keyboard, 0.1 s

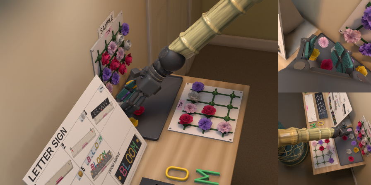R -94 872 1049, -70 71 -9, -11 1 99, 60. Base. Camera 963, -3 62 78, 100 5 0

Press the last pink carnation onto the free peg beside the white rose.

-
